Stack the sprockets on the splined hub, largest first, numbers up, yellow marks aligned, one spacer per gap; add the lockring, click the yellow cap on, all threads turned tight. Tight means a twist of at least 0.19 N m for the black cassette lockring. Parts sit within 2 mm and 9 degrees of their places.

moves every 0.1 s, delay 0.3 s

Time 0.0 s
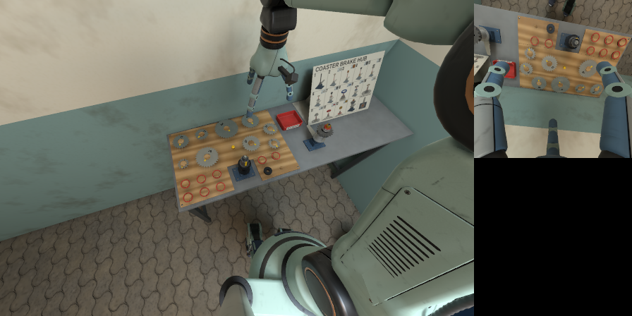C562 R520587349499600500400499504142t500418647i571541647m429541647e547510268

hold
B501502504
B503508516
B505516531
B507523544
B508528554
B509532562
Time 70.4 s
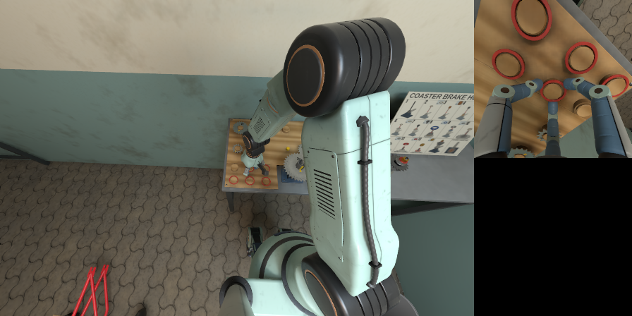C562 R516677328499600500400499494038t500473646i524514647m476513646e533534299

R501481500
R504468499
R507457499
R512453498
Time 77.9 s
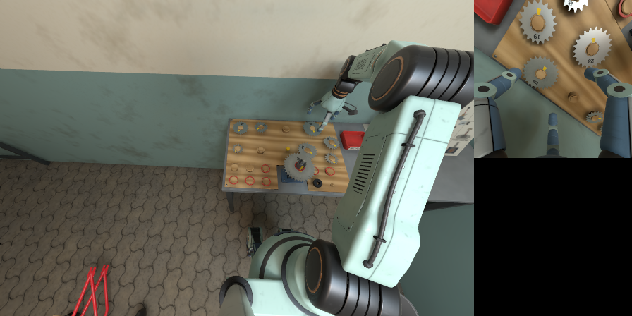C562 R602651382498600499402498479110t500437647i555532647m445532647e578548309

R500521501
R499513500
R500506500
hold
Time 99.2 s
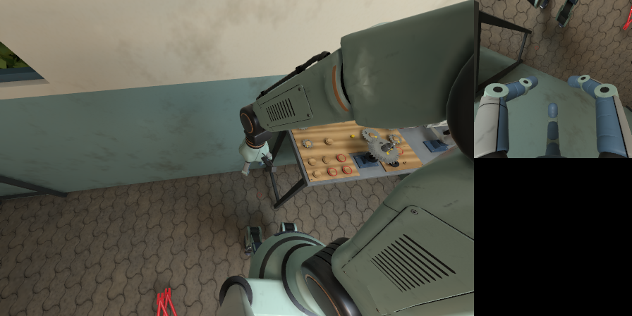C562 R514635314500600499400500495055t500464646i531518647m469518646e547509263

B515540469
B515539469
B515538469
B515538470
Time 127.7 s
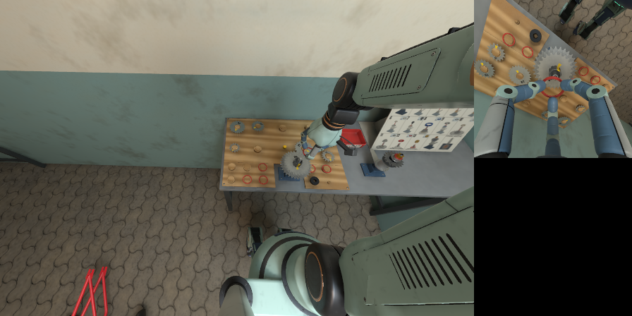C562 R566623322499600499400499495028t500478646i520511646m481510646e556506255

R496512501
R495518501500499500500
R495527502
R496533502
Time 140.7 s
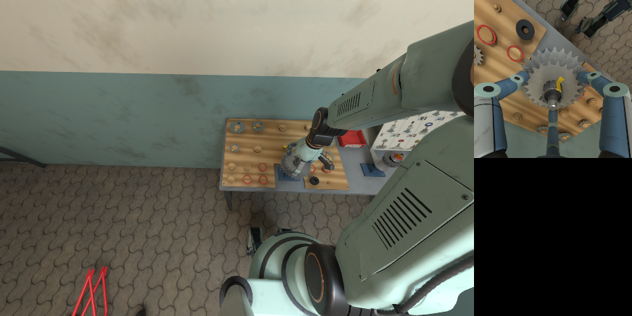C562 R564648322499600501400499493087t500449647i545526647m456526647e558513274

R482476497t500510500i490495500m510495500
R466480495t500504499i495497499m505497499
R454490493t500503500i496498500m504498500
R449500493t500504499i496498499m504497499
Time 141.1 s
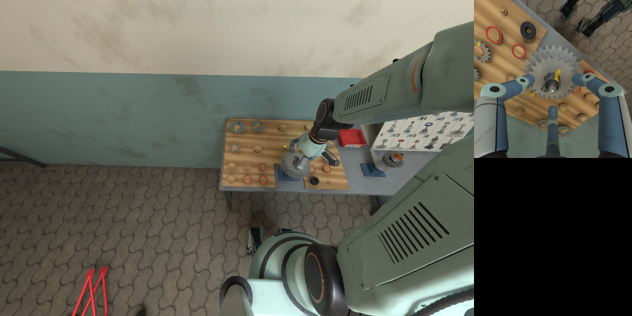C562 R562639322499600501400499493066t500460647i536521647m464521647e557510267

R448507493499500501500t500500501i500500501m501500500
R449512493t500501500i499500500
R450519493t500499500i501500500m499501500
R453525493
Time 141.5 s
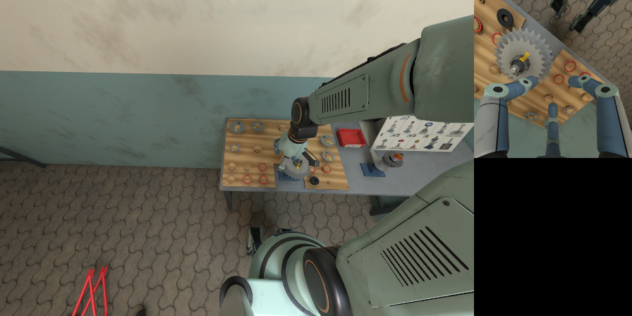C562 R543635319500600501400500493055t500465646i531518646m469518646e553507261

R459533494
R466540496
R475547497
R483549497
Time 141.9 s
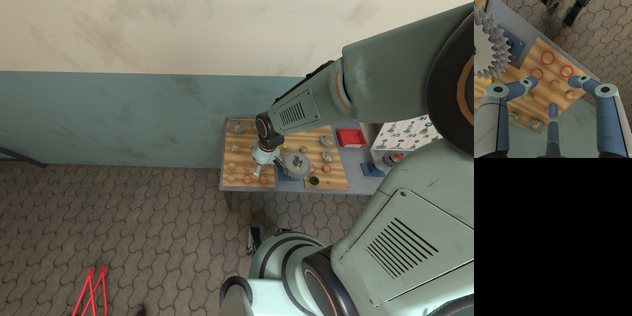C562 R522644316500600500400500493056t500464646i531518646m469518646e546510268

R491541498
R496531499
R499521499
R500513500
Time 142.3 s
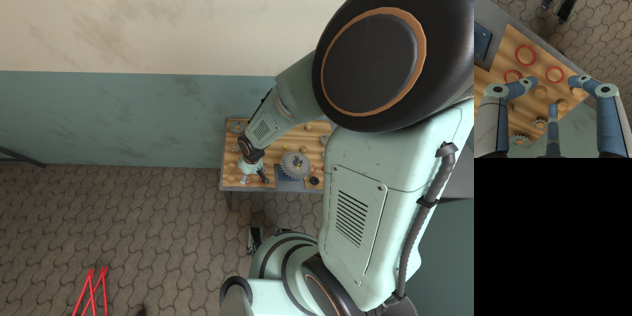C562 R513664314500600500400500493056t500464646i531518646m469518646e535520283

R500506500
R500502500
hold
hold
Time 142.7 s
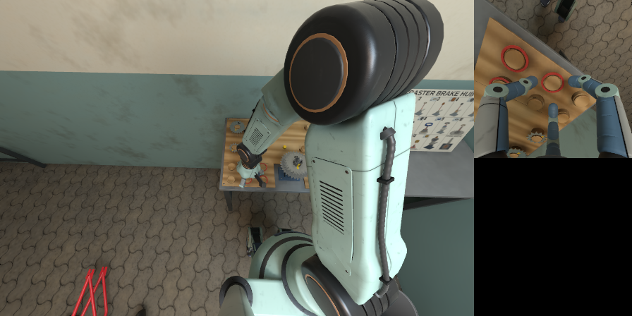C562 R512672314499600500400499493056t500464646i531518646m469518646e531527290

R501506498
R502511497
R501511498
R500509499
R500505500
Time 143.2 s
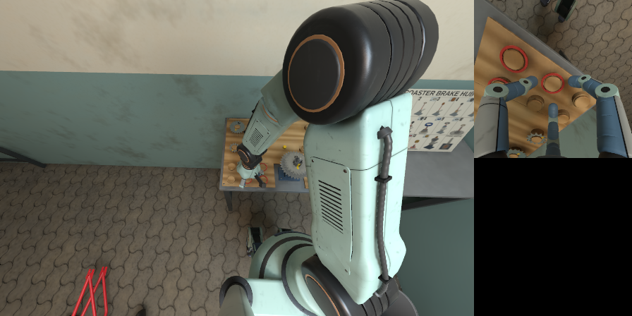C562 R512673314499600500400499493056t500464646i531518646m469518646e530528291

hold
R500500500
Rt500505500i495498500m505497500
Rt500511500i490494500m510494500
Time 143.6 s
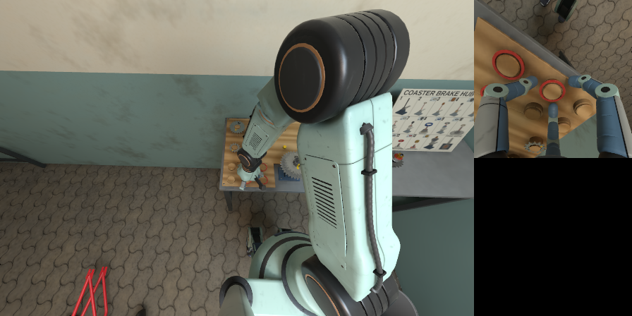C562 R512677313499600500400499493056t500464646i531518646m469518646e529530294

Rt500511500i490494500m510494500
Rt500501500i498499500m502499500
Rt500502499i496498499m504498499
hold
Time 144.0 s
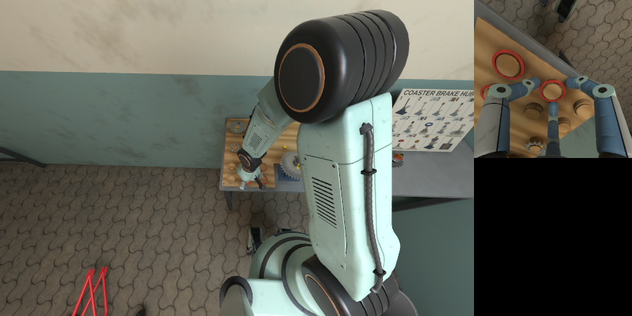C562 R512677313499600500400499493043t500471646i526515647m474515647e529530294

Rt500505499i495497498m505497498
hold
hold
R500497500
R501494500
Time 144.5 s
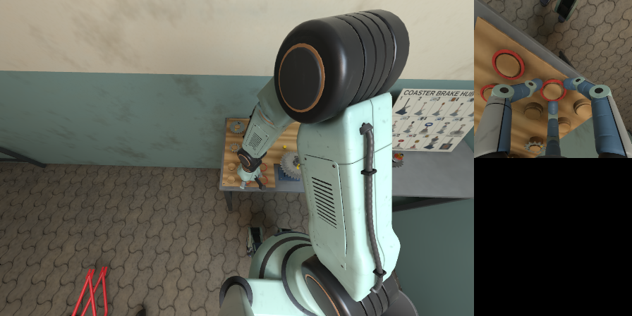C562 R512677313499600500400499493038t500473646i524513646m477513646e529530294

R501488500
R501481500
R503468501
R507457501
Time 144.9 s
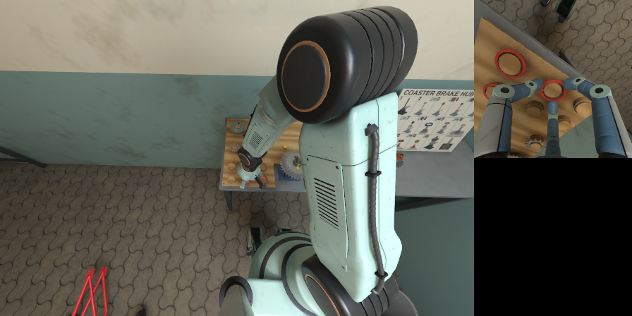C562 R513675313499600500400499493038t500473646i524513646m477513646e529529293

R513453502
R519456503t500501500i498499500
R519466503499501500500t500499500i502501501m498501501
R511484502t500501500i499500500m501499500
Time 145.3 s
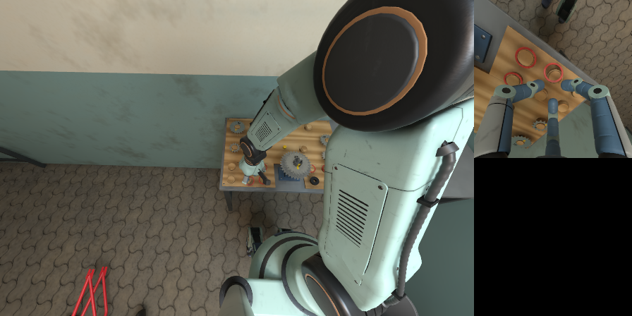C562 R515660314499600500400499493031t500476646i520511645m480511645e535520283

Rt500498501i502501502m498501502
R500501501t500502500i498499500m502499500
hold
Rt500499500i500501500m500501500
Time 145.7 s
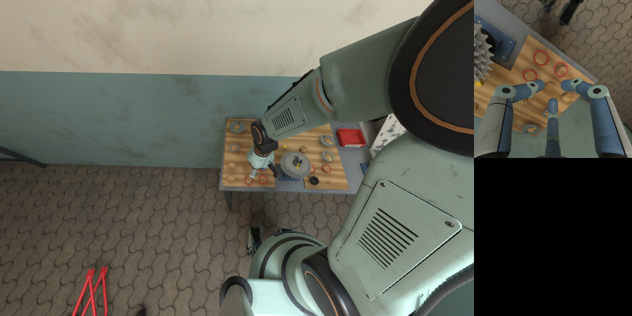C562 R521648315498600500400498494031t500476646i520511645m480511645e543512272

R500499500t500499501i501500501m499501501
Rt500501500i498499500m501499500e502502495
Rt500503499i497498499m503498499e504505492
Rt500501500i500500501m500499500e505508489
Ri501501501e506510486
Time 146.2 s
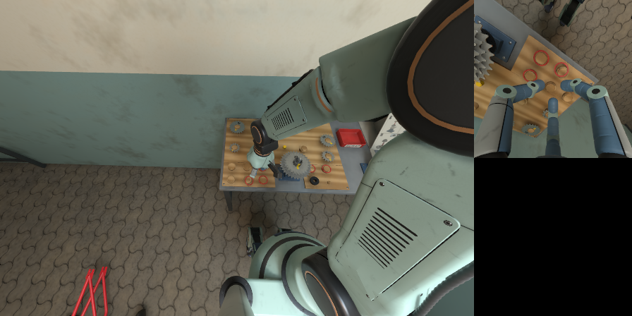C562 R521648315499600499400499494031t500476646i520512646m480512646e543513272

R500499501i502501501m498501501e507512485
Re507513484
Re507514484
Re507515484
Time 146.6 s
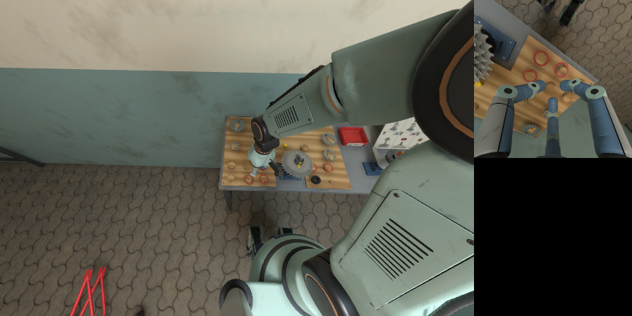C562 R521643314499600500400499494028t500477646i519511647m481511646e545511268

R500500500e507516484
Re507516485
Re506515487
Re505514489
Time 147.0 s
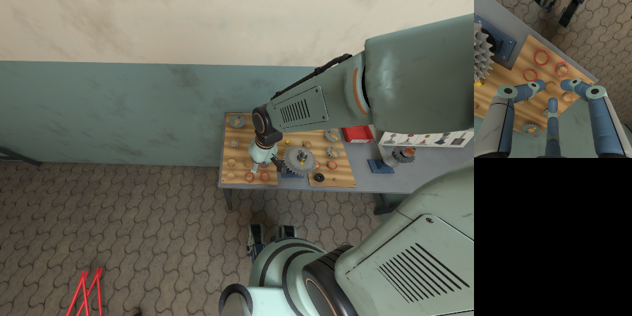C562 R521635314499600500400499494030t500477646i520511647m480511646e548509261

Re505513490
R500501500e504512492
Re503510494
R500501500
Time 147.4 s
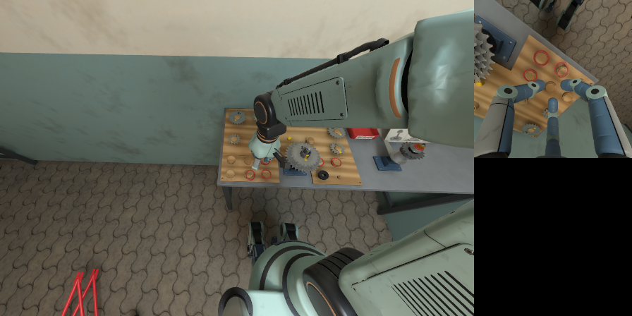C562 R521626313499600500400499494030t500477646i520511647m480511646e551507254

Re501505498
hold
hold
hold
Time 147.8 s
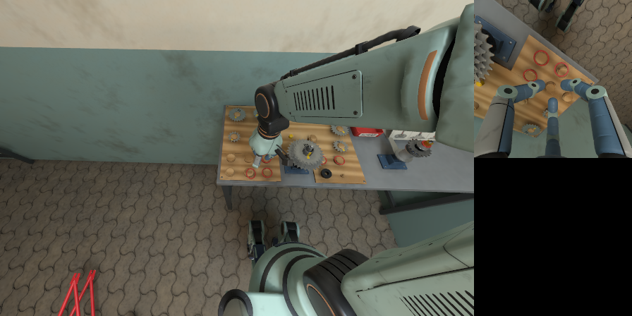C562 R521621313499600500400499494030t500477646i520511647m480511646e552506251

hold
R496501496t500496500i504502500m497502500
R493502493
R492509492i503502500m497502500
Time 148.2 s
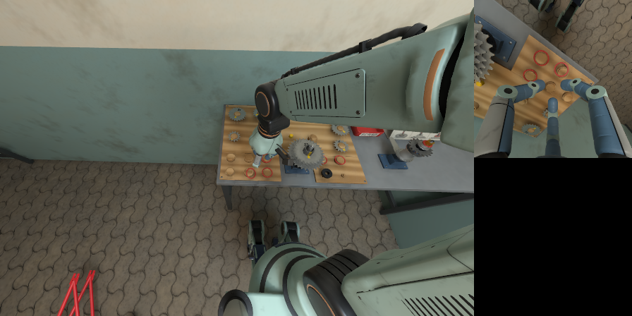C562 R521620313499600499400499494030t500477646i520511647m480511646e552506250

R494516493501498501500
R496517496503493503500
R499515498505488505500
R500513498506486507500
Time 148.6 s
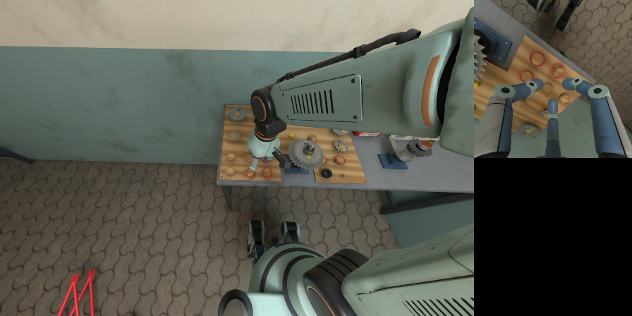C562 R518622310499600499400499494037t500473646i523513647m477513646e552506251

R499513498507485507500
R500514499507485507500
R500514499506485507500
R501514499506485507500
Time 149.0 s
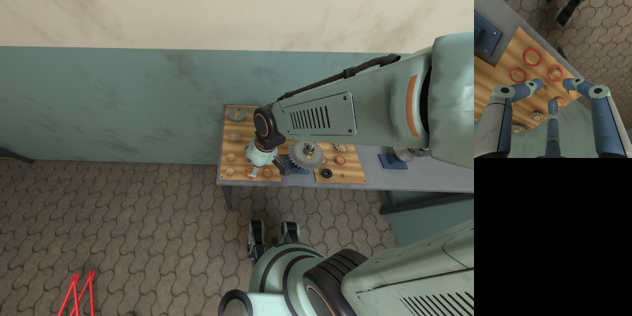C562 R517629309492600505403493479038t500473646i523513647m477513646e552506251

R501514499506486506500
R501516499505491504500
R500518500503496502500
R500516500
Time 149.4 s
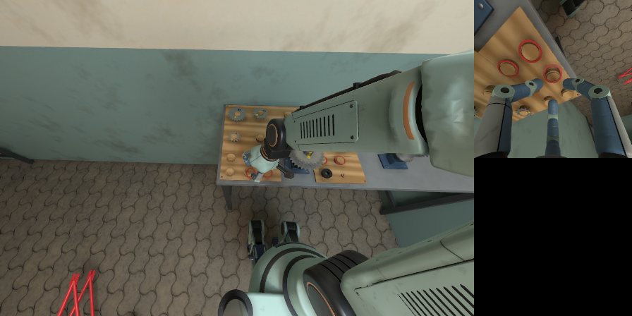C562 R517635309479597511411486457038t500473646i523513647m477513646e552506252

R501512500
hold
R500502500
hold
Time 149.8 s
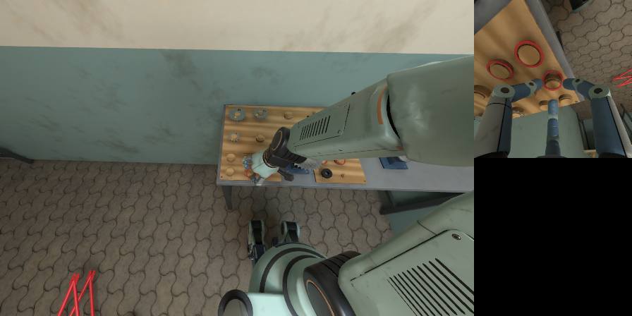C562 R517642309474596514416485449038t500473646i523513647m477513646e551508258

hold
R500495500
R500489500
R499482500
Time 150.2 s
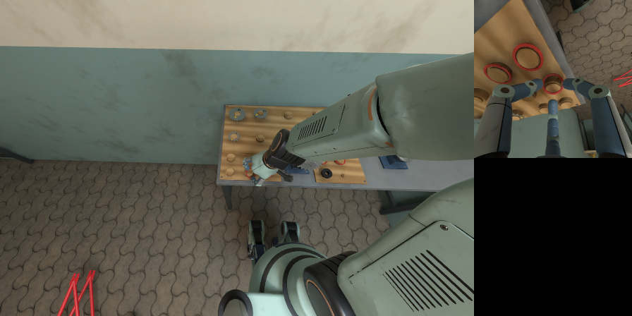C562 R517644309474596514416485449038t500473646i523513647m477513646e550509259

R499477500499500499500
R498468500496500494500
R498462500493500488500
R500458502492501485500
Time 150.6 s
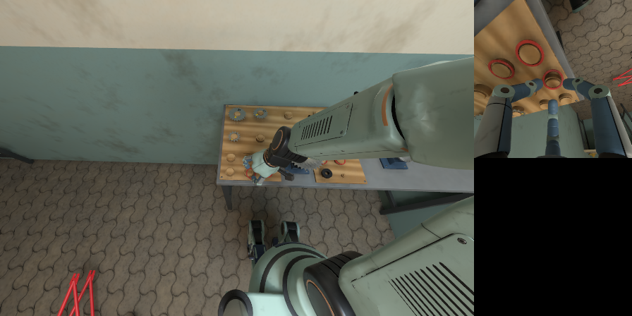C562 R517639309474596514416485449038t500473646i523513647m477513646e552507255

R500459503492502486500
R500465502493501489500
R499473501496500493500
R499481500498500497500
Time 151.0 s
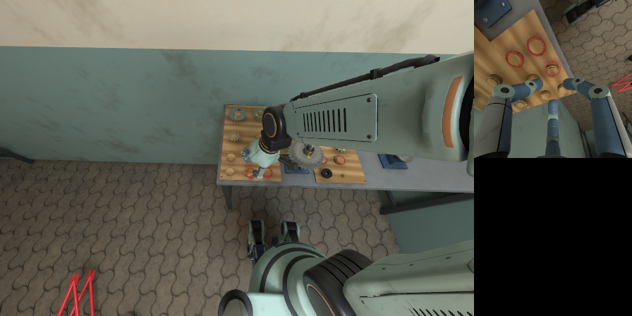C562 R517624309488599506414493450038t500473646i523513647m477513646e554505246

R499487500
R500494500
hold
hold
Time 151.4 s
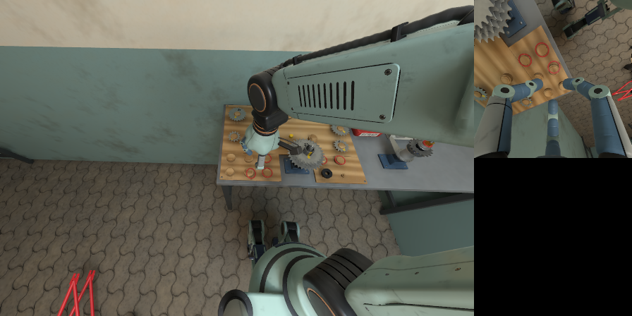C562 R517611309500600500413500451038t500473646i523513647m477513646e555504244

hold
Rt500492503i507504503m493504503
Rt500476505i522513505m478513505
Rt500458503i538522502m462522502
Rt500457498i541523497m460523497
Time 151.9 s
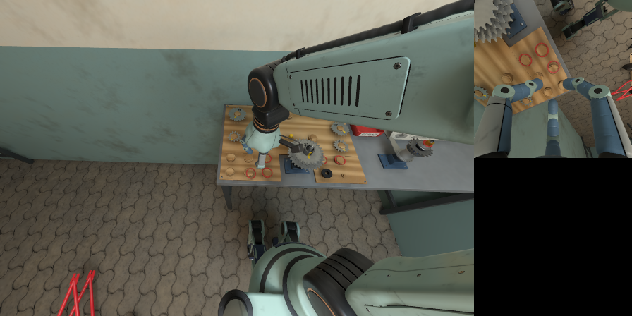C562 R517610309500600500413500451038t500473646i523513647m476513647e556504243

Rt500466495i530517495m471517495
Rt500483496
Rt500493498
hold
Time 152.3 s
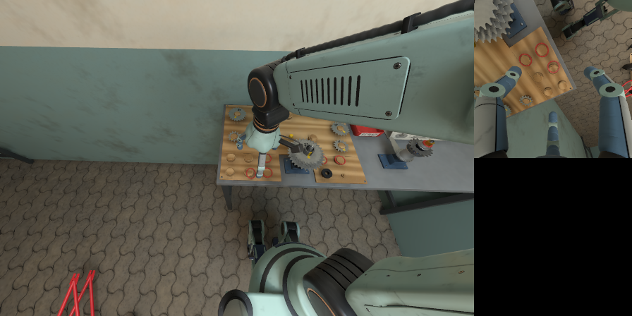C562 R517610309499600500413500451125t500430650i561535650m439535650e556504243

hold
Rt500510500i492495500m508495500
Rt500513500i490494500m510494500
Rt500512500m510494500
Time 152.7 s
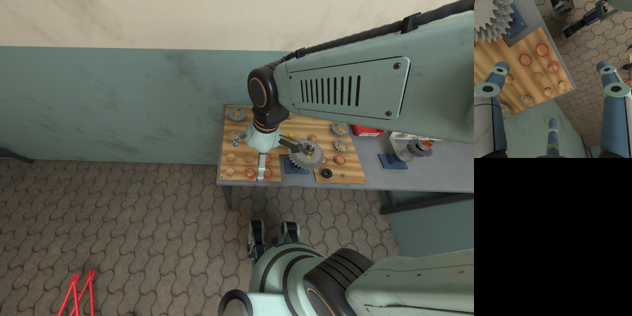C562 R517610309499600500413500451142t500418647i571541647m430541647e556504243

Rt500508499i492496499m509495499
Rt500506500i491495500m509495500
Rt500505500i491495500m510494500
Rt500505500i490495500m510494500
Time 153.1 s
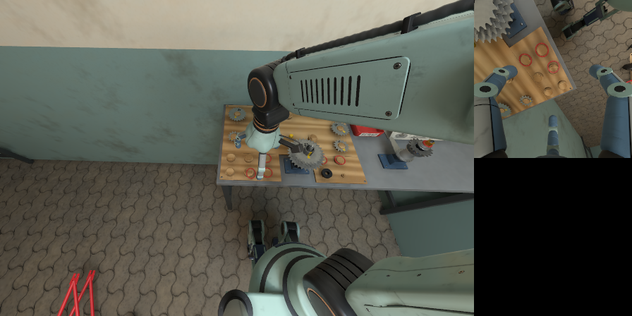C562 R517610309499600500413500451123t500431647i561535647m440535647e556504243

Rt500507500i491495500m510494500
Rt500507500i491495500m510494500
Rt500508500i490494500m510494498
Rt500508500i490494498m510494494
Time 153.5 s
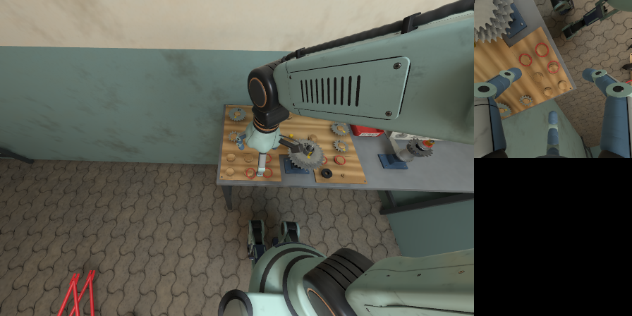C562 R517610309499600500413500451102t500438647i550529647m451528647e556504243

Rt500508500i490494494m510494491
Rt500508500i490494489m512494488
Rt500511496i489494488m505497494
Rt500512492i495497493m504498494
